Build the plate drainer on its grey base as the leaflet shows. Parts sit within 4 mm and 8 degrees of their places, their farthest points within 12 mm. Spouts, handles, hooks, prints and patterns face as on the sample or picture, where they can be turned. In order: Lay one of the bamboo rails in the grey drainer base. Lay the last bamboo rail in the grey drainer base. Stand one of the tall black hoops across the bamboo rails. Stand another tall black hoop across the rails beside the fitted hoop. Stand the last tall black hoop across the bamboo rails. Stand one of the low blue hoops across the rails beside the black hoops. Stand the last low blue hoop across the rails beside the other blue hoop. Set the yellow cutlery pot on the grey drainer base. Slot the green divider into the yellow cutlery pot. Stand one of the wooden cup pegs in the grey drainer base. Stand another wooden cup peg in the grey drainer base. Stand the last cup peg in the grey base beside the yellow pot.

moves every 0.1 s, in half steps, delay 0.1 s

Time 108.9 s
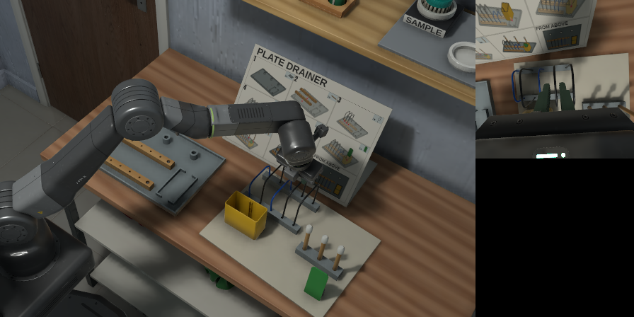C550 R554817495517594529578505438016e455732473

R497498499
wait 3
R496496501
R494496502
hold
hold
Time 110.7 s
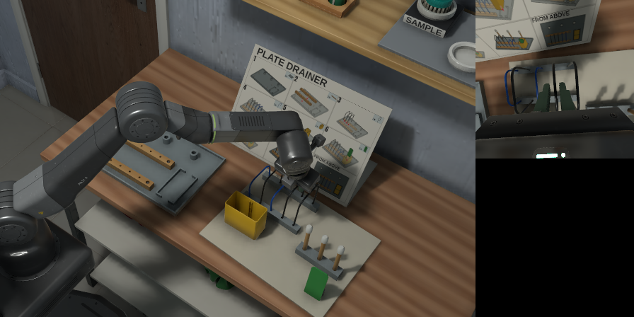C550 R554825496516594529578506438016e457734474

R497498499500502500484
hold
hold
hold
hold
hold
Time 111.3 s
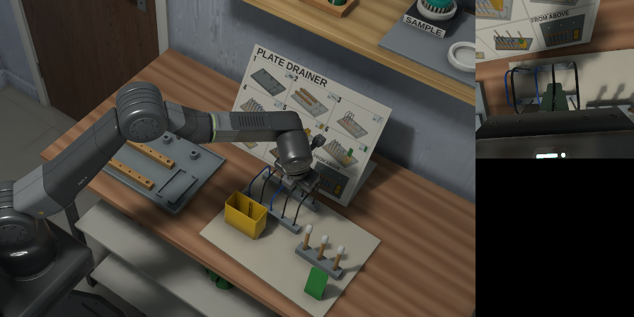C550 R554825496516594529577506437003e457734474

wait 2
R497486499
R499472498
R499460498
R498454497
R499436496
R501418497
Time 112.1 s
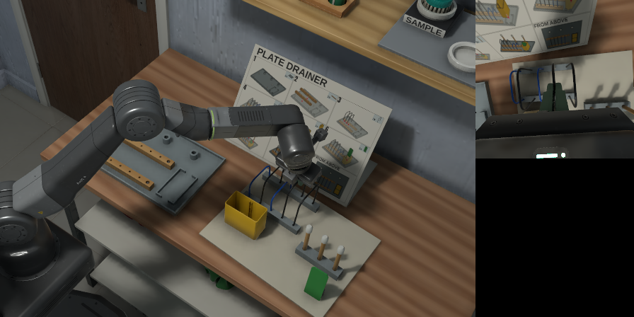C550 R554818495517594529577506437002e456732473

R496402498500498500500
R487396502
R465406512
R439426524
R414450533499498498500
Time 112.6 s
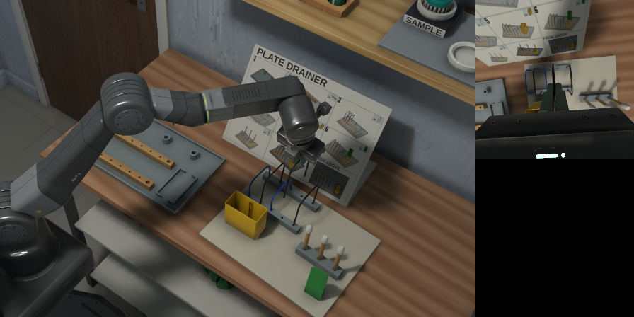C550 R551794496516594529578506438002e449726472

R399470539
R392488543
R392498543500498500500
R392506543
R392510543500498500500
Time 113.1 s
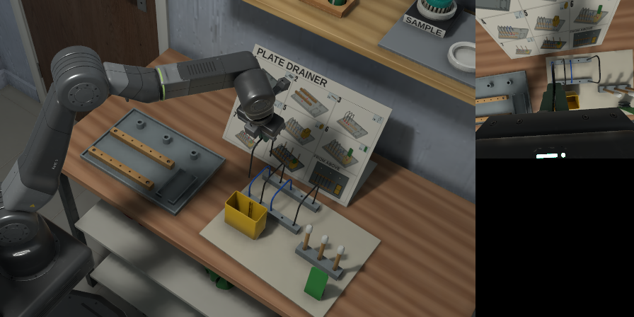C550 R526788506517594529579504438002e427710473

R392512543
R394514542499498498500
R394516542
R394518542
R394520542500498500500
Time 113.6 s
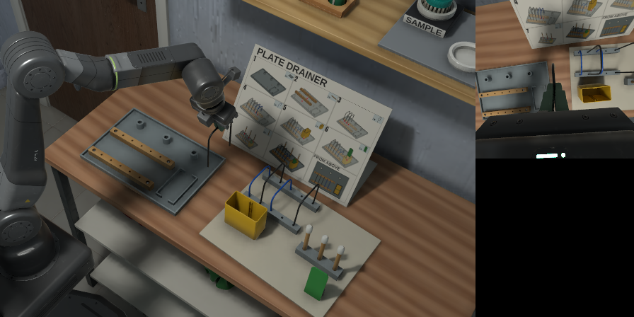C550 R498792518518594528580503439002e406701472

R394520542
R394520542498498501500
R395522541498498501500
R396522543499498498500
R395522544
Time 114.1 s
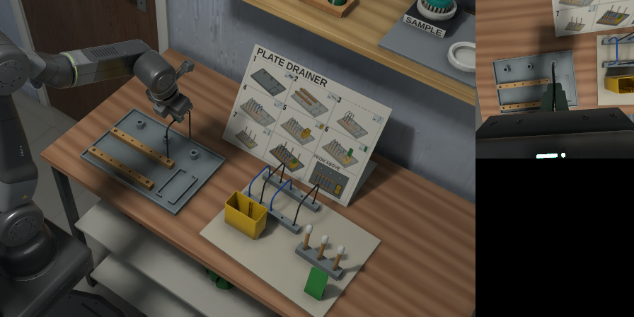C550 R470797529518595527580502440002e391697469

R395522544500498500500
R396524543
R398524542500498500500
R398526542
R400530541
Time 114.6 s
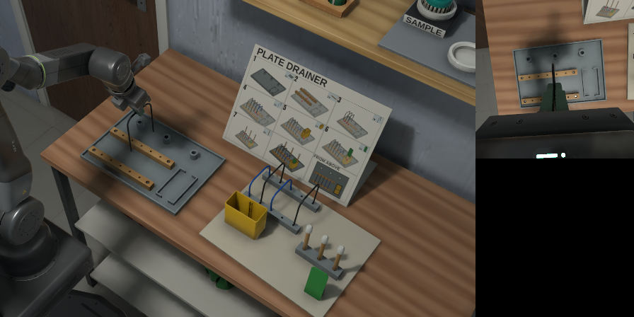C550 R442804540519594527581500441002e383696466

R406534539
R426540530500498500500
R450544522
R476536511
R492526503
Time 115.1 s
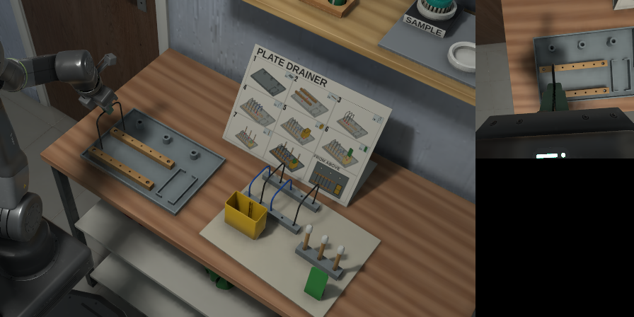C550 R421814549519594527582500442002e380697471

R499512498
R501504497
hold
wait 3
R502500499
R504500499
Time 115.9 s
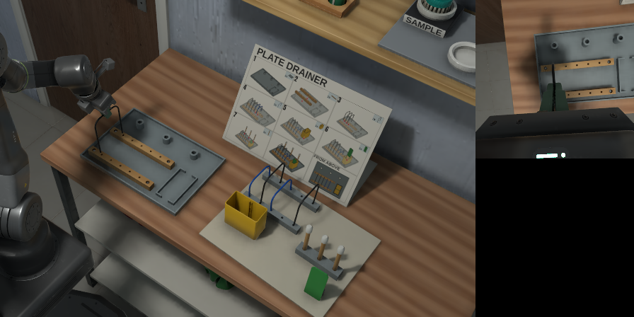C550 R420817550519594527582500442002e381697474

hold
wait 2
R499502498
R499506498501498502500
R500508500
R500508500
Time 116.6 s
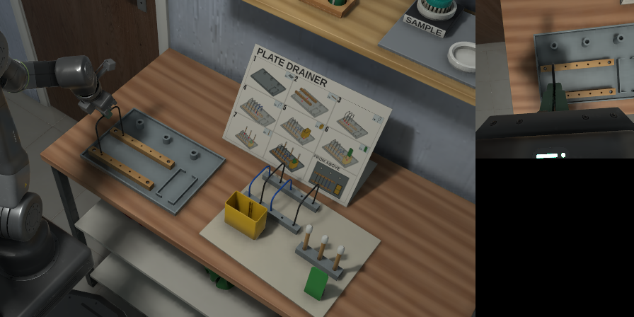C550 R420818550518594527582501443002e381698475

R500510500
R500510500
R500510500
R501510497
R501512497
